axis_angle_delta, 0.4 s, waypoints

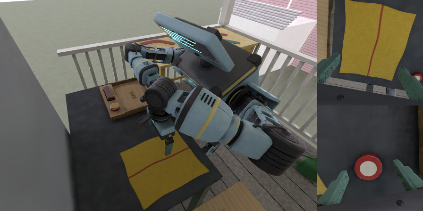R 372 -56 35, 0 0 -100, 0 -100 0, 85. L 503 220 225, 0 0 -100, 0 -100 0, 110. Base. Camera 664 524 706, -33 -66 -68, -90 44 1

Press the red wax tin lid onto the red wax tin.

right position: -0.1 0.2 -0.4; rotation: 0.88 0.00 -0.47 0.9; gripper: 7.8
left position: 0.0 0.0 0.0
base: 0.0 0.0 0.0
